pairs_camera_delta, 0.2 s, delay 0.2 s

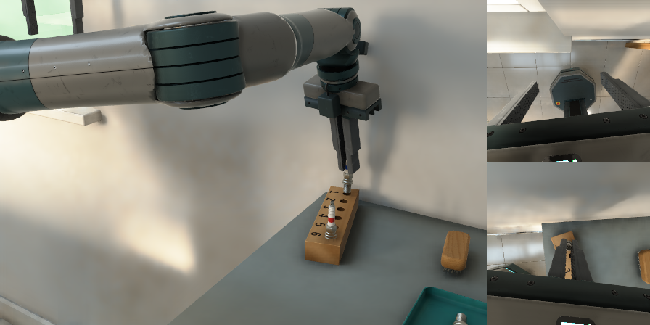R 194 3 1016, 19 83 53, 70 26 -66, 10. L -442 -308 1287, 1 93 37, 90 15 -40, 128. Camera 1328, -2 -93 -37

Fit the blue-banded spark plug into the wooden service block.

R: position x=-20 y=+0 z=-62 rotation rx=+0.0 ry=+5.5 rz=+2.0 grip=-4 | L: position x=+0 y=+0 z=+0 rotation rx=+0.0 ry=+0.0 rz=-0.1
